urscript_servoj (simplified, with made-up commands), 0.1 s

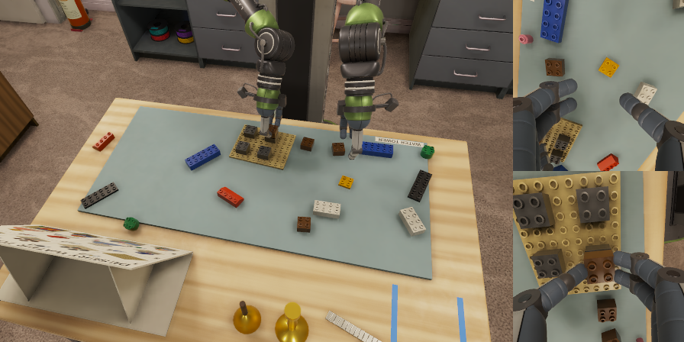R joints -46 -3 74 -36 -52 -111, 371 15 60, -5 1 -100, -100 9 5, 25, tips 0 -20 144, 12 22 146, -12 22 146. L joints -2 -10 95 -14 -47 -159, 459 230 142, 0 0 -100, 97 24 0, 46, tips 0 32 145, 12 -31 147, -12 -31 147. Torso joints 805. Base. Camera 1065 198 816, -57 -20 -80, -24 97 -6
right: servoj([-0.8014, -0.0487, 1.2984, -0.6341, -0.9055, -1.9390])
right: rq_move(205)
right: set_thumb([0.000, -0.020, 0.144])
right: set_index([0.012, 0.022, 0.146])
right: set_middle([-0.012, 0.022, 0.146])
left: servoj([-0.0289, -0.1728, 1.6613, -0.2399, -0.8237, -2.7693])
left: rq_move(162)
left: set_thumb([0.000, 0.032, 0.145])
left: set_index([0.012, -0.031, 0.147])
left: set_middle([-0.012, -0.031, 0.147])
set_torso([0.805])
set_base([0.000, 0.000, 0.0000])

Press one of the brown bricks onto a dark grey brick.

right: servoj([-0.8045, -0.0369, 1.2494, -0.6549, -0.8781, -1.9061])
right: rq_move(235)
right: set_thumb([0.000, 0.009, 0.130])
right: set_index([0.012, -0.005, 0.135])
right: set_middle([-0.012, -0.005, 0.134])
left: servoj([-0.0288, -0.1718, 1.6608, -0.2396, -0.8245, -2.7698])
left: set_thumb([0.000, 0.032, 0.146])
set_base([0.000, 0.000, -0.0002])
